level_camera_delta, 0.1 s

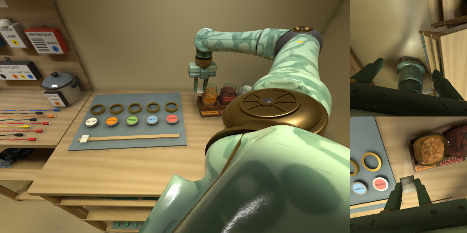R 115 411 598, 1 100 -1, 100 -1 7, 30. L -527 395 58, 3 100 -2, 51 0 86, 110. Base. Head -59 45. Camera 581, 0 70 71, 100 0 0

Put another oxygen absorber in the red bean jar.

R552496521500500500498 L500500500 B500500500
